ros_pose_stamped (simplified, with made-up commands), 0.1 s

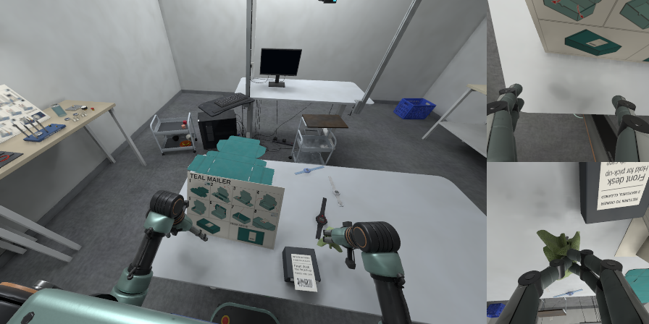R 419 -278 164, 34 0 -94, 0 100 0, 0, tips 0 -2 145, 12 7 145, -12 7 148. L 353 275 134, 0 0 -100, 0 -100 0, 126, tips 0 75 145, 12 -74 147, -12 -74 147. Base. Head 9 44. Camera 134 13 792, 71 11 -70, 16 -99 0
right_pose: {position: {x: 0.4192, y: -0.2784, z: 0.1636}, orientation: {x: 0.002, y: 0.985, z: 0.001, w: 0.173}}
right_gripper: {position: 0.0000}
right_thumb: {thumb_x: 0.0000, thumb_y: -0.0020, thumb_z: 0.1453}
right_index: {index_x: 0.0115, index_y: 0.0067, index_z: 0.1448}
right_middle: {middle_x: -0.0115, middle_y: 0.0072, middle_z: 0.1476}
left_pose: {position: {x: 0.3535, y: 0.2751, z: 0.1337}, orientation: {x: 1.000, y: 0.000, z: -0.001, w: 0.000}}
left_gripper: {position: 0.1261}
left_thumb: {thumb_x: 0.0000, thumb_y: 0.0751, thumb_z: 0.1454}
left_index: {index_x: 0.0115, index_y: -0.0741, index_z: 0.1465}
left_middle: {middle_x: -0.0115, middle_y: -0.0741, middle_z: 0.1465}
base: {forward: 0.0000, left: 0.0000, turn_left: 0.000}
head: {pan: 0.158, tilt: 0.771}

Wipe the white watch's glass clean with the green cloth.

right_pose: {position: {x: 0.4179, y: -0.2788, z: 0.1638}, orientation: {x: 0.002, y: 0.985, z: 0.001, w: 0.174}}
right_thumb: {thumb_x: 0.0000, thumb_y: 0.0298, thumb_z: 0.1214}
right_index: {index_x: 0.0115, index_y: -0.0157, index_z: 0.1326}
right_middle: {middle_x: -0.0115, middle_y: -0.0221, middle_z: 0.1300}
left_pose: {position: {x: 0.3526, y: 0.2752, z: 0.1339}, orientation: {x: 1.000, y: 0.000, z: -0.001, w: 0.001}}
base: {forward: -0.0001, left: 0.0000, turn_left: 0.000}
